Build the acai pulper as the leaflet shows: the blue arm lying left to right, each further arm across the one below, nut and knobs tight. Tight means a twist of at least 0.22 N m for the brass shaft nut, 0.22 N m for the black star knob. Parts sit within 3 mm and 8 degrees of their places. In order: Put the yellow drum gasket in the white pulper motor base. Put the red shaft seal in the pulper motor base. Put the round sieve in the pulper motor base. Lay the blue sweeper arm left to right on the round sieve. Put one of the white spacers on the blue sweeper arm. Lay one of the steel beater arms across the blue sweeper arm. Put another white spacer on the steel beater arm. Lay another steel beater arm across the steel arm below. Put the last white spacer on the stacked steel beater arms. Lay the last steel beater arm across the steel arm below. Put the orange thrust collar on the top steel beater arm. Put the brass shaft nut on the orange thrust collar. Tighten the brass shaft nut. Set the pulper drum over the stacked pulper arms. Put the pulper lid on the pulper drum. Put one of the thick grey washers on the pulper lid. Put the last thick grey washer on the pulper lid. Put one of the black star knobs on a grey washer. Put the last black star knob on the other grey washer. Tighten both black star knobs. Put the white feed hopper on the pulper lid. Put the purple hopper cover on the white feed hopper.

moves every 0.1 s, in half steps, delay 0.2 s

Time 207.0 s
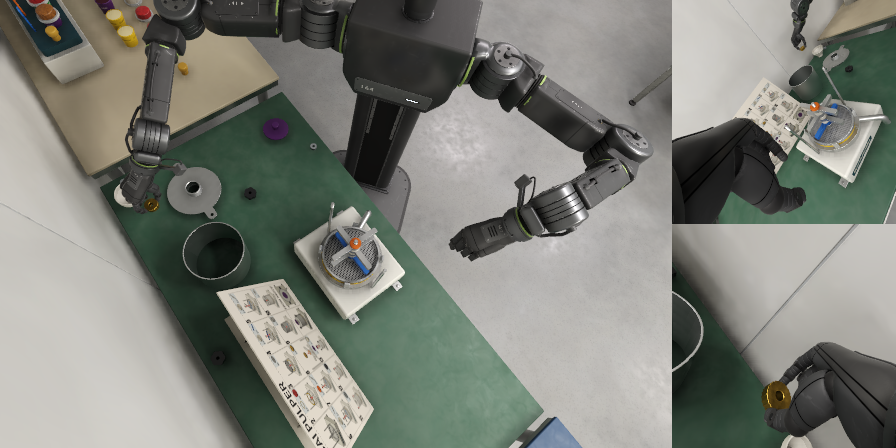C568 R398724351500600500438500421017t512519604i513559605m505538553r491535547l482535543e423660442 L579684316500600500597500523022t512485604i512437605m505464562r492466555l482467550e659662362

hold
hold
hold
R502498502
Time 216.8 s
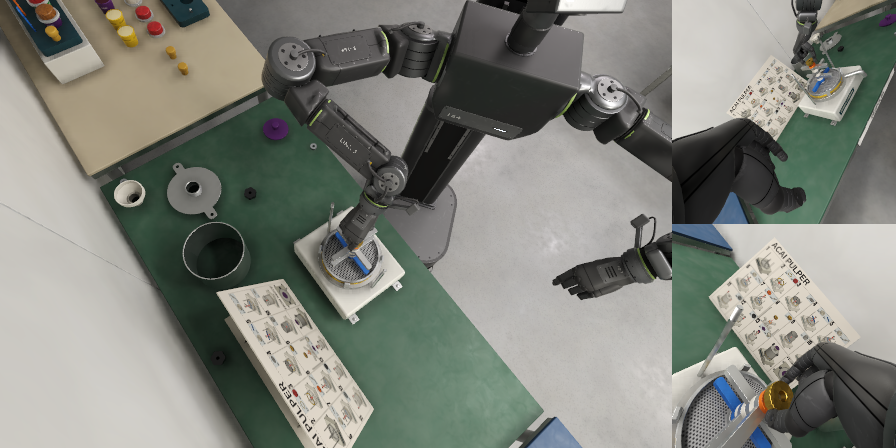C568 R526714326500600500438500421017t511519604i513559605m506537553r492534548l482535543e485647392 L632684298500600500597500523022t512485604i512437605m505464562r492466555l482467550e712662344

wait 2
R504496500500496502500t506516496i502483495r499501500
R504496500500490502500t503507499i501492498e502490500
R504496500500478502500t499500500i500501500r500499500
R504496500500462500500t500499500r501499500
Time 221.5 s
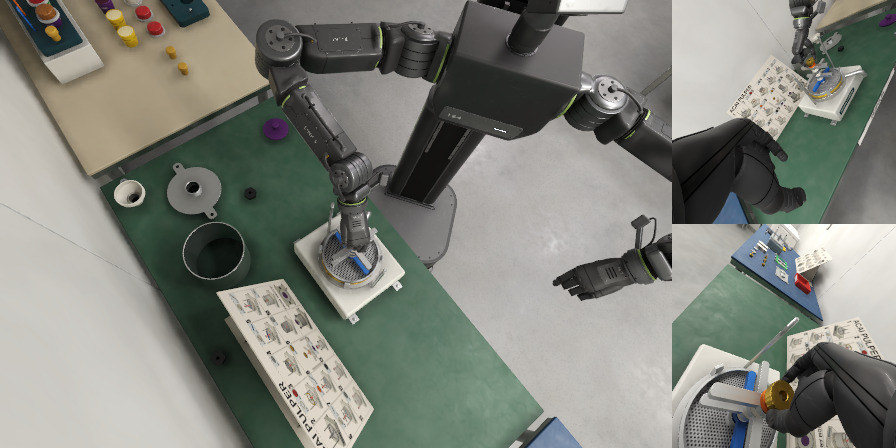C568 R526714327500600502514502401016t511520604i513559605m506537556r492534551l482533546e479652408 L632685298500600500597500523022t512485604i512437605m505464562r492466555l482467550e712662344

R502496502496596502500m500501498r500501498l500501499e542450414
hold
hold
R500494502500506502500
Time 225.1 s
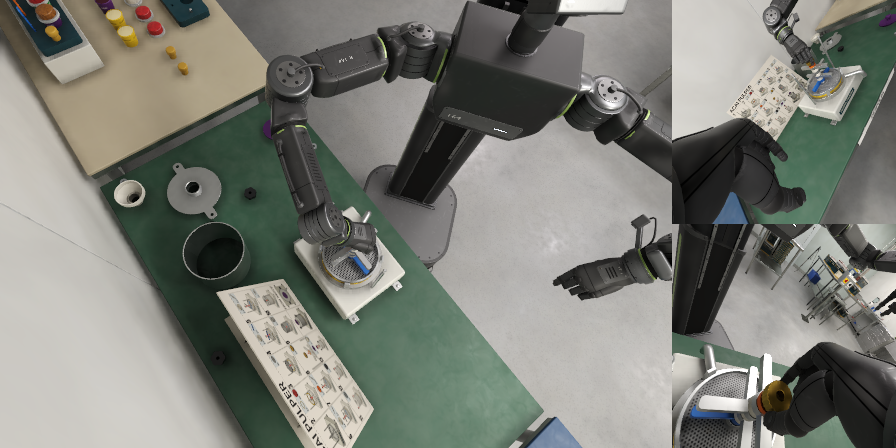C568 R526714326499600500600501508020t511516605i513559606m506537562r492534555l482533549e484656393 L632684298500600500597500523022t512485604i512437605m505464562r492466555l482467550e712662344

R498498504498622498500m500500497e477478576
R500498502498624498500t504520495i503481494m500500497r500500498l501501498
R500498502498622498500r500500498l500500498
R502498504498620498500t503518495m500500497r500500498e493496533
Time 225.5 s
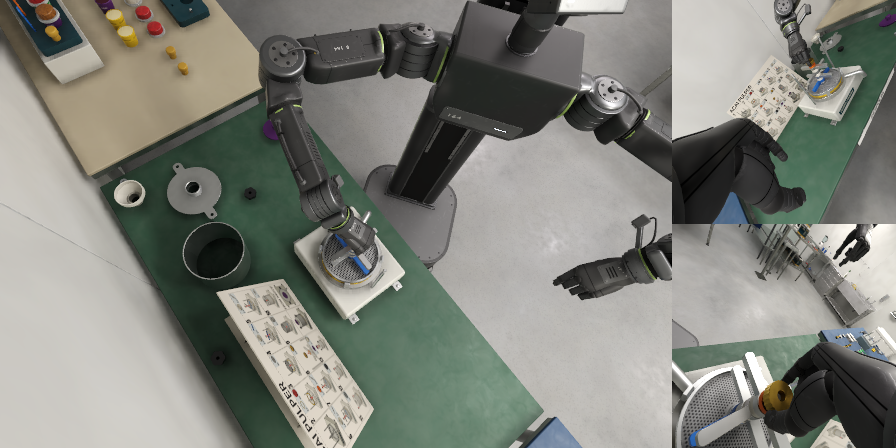C568 R526714326498600500589502455017t511518604i512558605m506537559r492534553l482533548e480654402 L632684298500600500597500523022t512485604i512437605m505464562r492466555l482467550e713662344

R504498504498622498500r500500498l500500498
R502498504496626498500
R502496502494628501500t506518496m500500498r500500498l500501498
R502496502494628501500
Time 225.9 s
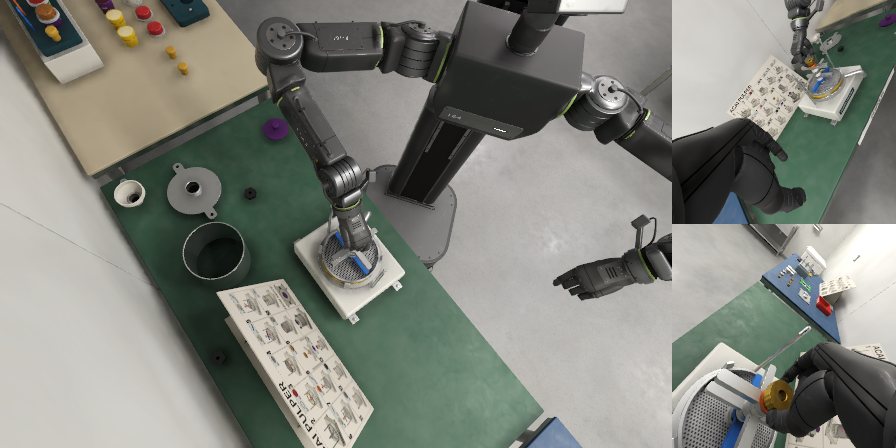C568 R526714326499600502530502405016t509519604i513559605m506537556r492534550l482534545e479652408 L632685298500600500597500523022t512485604i512437605m505464562r492466555l482467550e712662344

R504496502496628500500e532474409
R504496502496610502500t507518495m500501498r500501499l500501499e544454404
R504496500496570504500
hold
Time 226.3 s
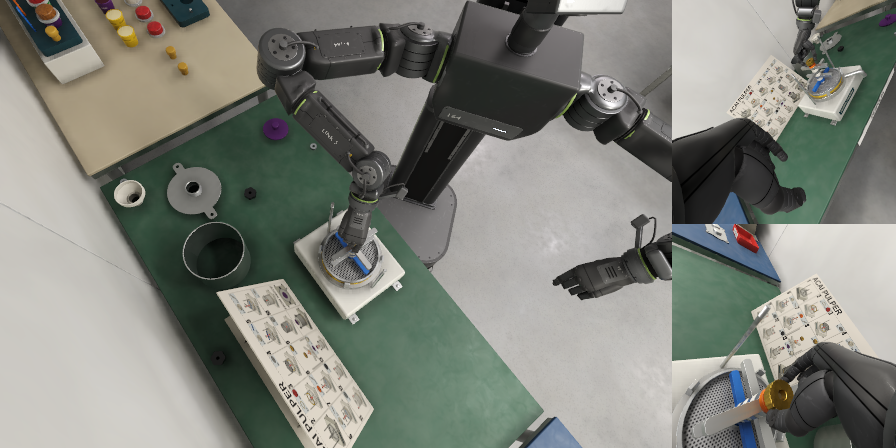C568 R526714326501600501457501410016t510520604i513559606m506537554r492534548l482534544e483649397 L632684298500600500597500523022t512485604i512437605m505464562r492466555l482467550e712662344

R502496502500510502500
Ri502480494r500501499
hold
Rt505514497i501484496
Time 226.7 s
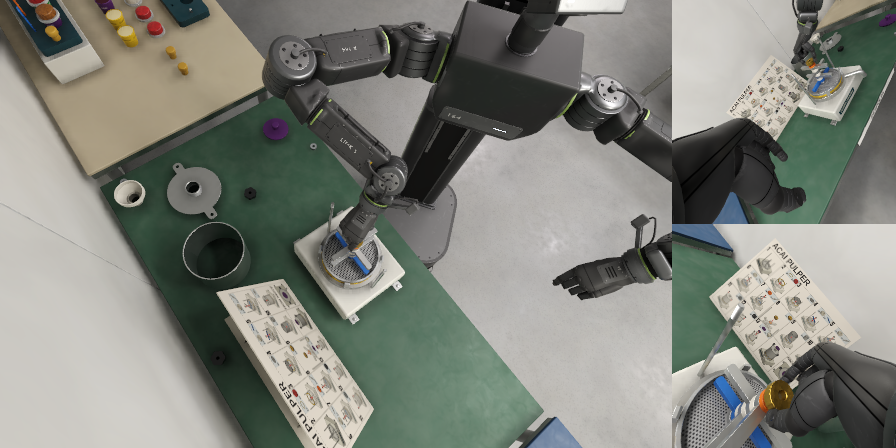C568 R526714327500600499438499421017t511519604i513559606m506538552r492535548l482535543e485647392 L632684298500600500597500523022t512485604i512437605m505464562r492466555l482467550e712662344

R504496500500496500500t501506499i501494499
R504498500500492500500t499500500i501500500r500499501
R502498500500480500500t499499500i501501500
R502498502500466500500t500498500i501501500
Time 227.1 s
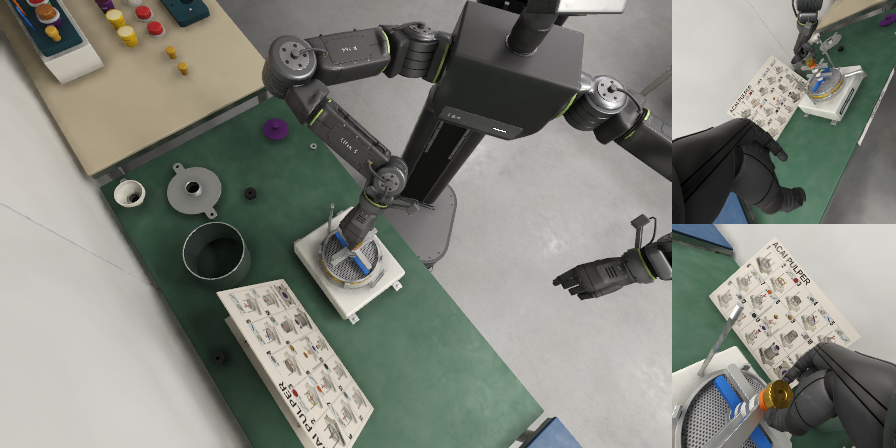C568 R526714326500600500439500421017t512519604i512560606m506538552r492536547l482535543e485646392 L632684298500600500597500523022t512485604i512437605m505464562r492466555l482467550e712662344

R500498502500436500500t500498500i501502500e478506550
R498500504500406500500t500496500i501503500
R498500504500384500500e471522579
R498500504500374500500m500500501r500500501l500499501
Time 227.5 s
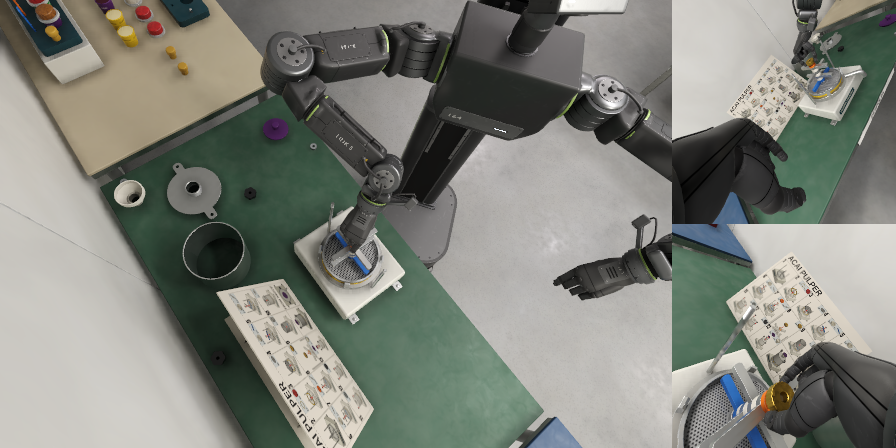C568 R527714326500600500455500411021t511517605i513562606m506538552r492535548l482535543e483647397 L633685298500600500597500523022t512485604i512437605m505464562r492466555l482467550e712662344

R498498502500374498500t501500500i499500500m500499505r500499503l500500502
R498496498498378498500l500499503e494514519
R498496496498380496500m500500505r499501504l501498503
R500496498498378496500t501500500m499500505r500500504l501498504
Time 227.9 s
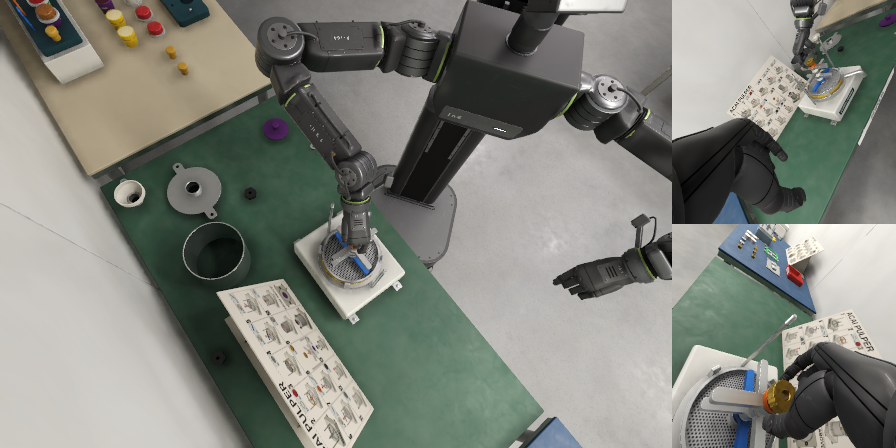C568 R526715327498600502523502403025t511514605i514565606m506538554r492534549l482535544e479650408 L632684298500600500597500523022t512485604i512437605m505464562r492466555l482467550e712662344

R500496500500374496500t501500500
R502496502500372496500m500499503r500499502l500500503
R504496502500370496500r500500502e528516413
R504496502500370496500m500500501
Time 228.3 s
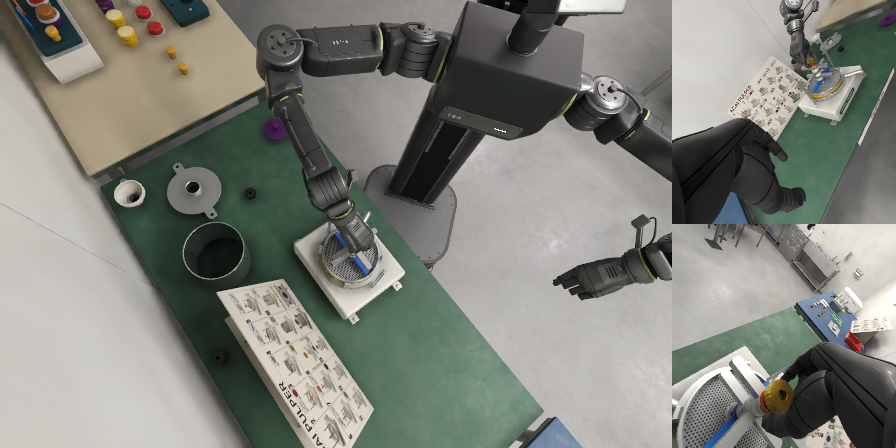C568 R526714326498600500586502450024t512514605i513564606m505537561r492534554l482533548e480655402 L632684298500600500597500523022t512485604i512437605m505464562r492466555l482467550e712663344

R504496502502400496500
R504498502502442498500
hold
hold
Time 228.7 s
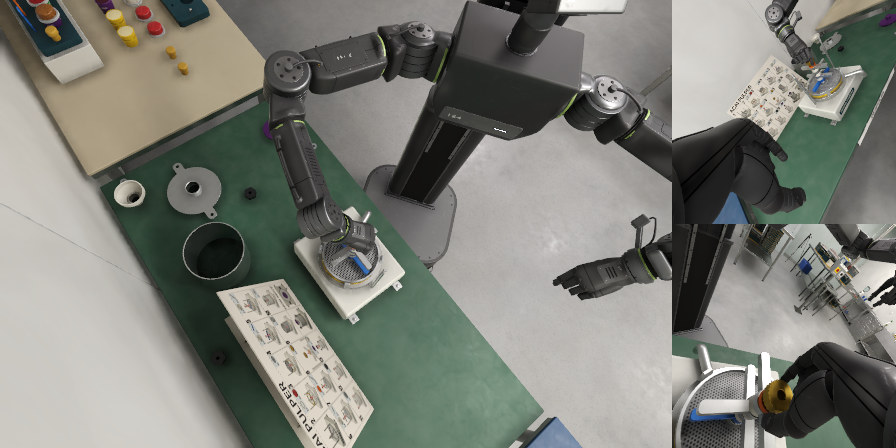C568 R526714326499600499599501511024t513514605i513564606m505537562r492534555l482533550e484657391 L632684298500600500597500523022t512485604i512437605m505464562r492466555l482467550e712662344

hold
hold
R500498502500506500500t500504500i500494500
R500498502500512500500t500505500i500493500
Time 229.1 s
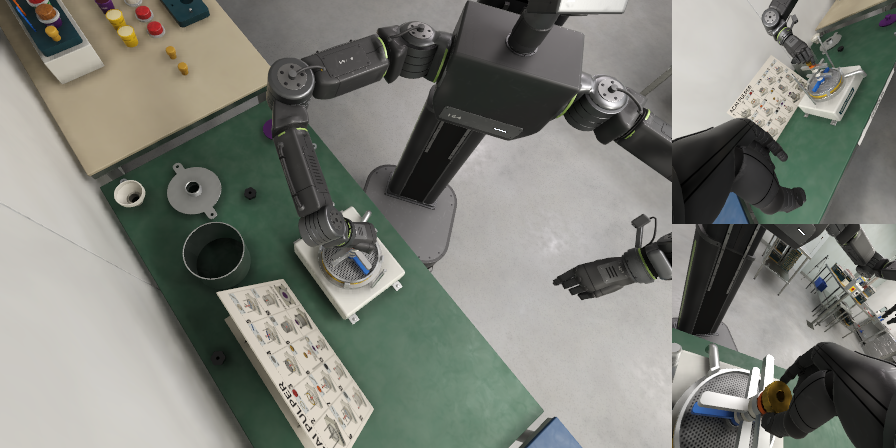C568 R526714326500600499598500520024t513514605i513564606m505537562r492534556l482533550e486657389 L632684298500600500597500523022t512485604i512437605m505464562r492466555l482467550e712662344

R500498502500524500500t500505500i500493500e493494515
R500500502500540500500t500499500i500493500
R500500504500570500500t501505499i501493498
R498500504498598500500t502512497i501487496m500500498r500500498l500500498e474488567
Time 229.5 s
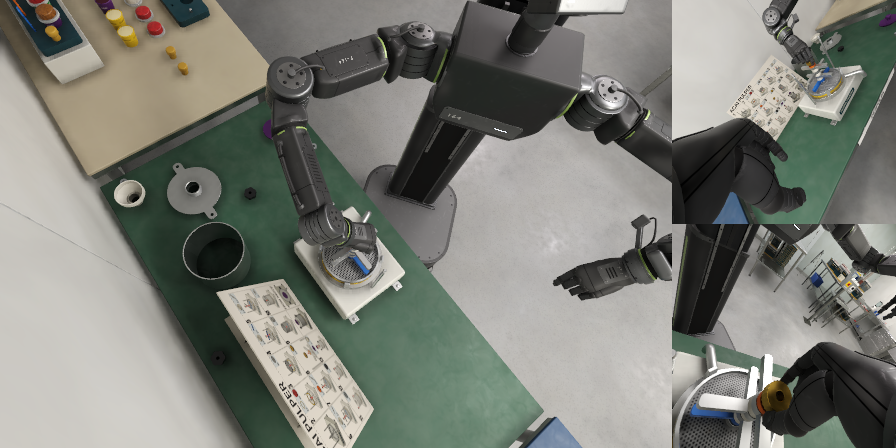C568 R526714326500600500599500512019t512516605i513560606m505537562r492534556l482533550e484656391 L632685298500600500597500523022t512485604i512437605m505464562r492466555l482467550e712662344

R498498504498616500500t503520495i502482494m500500497
R498496502498624500500t503520495i502482494r500500497l501500498
R500496502498624498500t503518496m500500497l501500498
R500498504496620498500i503481494r500500498
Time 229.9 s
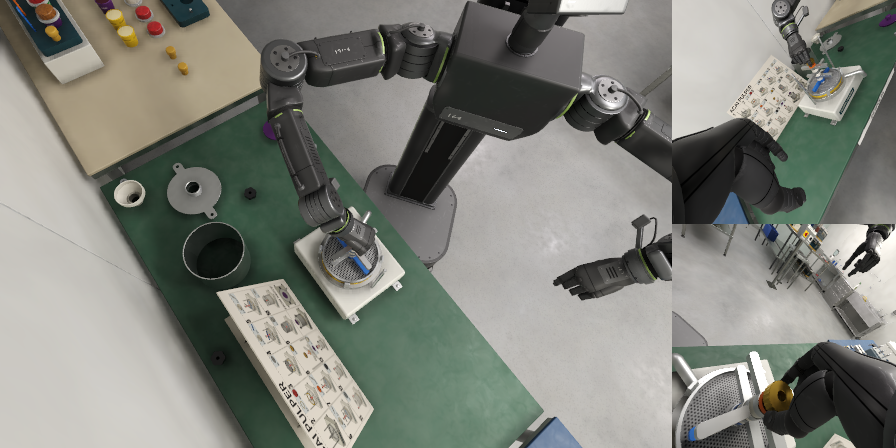C568 R526714326498600500590502457017t512518604i512558605m505537560r492534554l482533548e480654403 L633684298500600500597500523022t512485604i512437605m505464562r492466555l482467550e713662344

R502498504496620498500m500500497r500500498l500500498e494502525
R502496504496622498500r500500498l500500498
R502496502496626498500
R502496502494628501500m500500498r500500498l500500498
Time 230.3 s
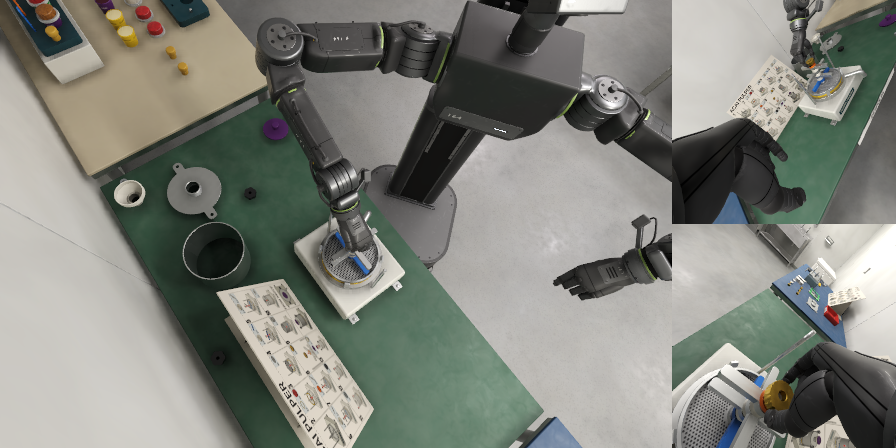C568 R526715326499600502540502408017t511519604i512558605m505537557r492534551l482533546e479652409 L632684298500600500597500523022t512485604i512437605m505464562r492466555l482467550e712662344

R502496502494630501500e525486421
R502496502496626500500e543458400
R502494502496596502500t504516496m500501498r500501498l500501499e544450412
hold
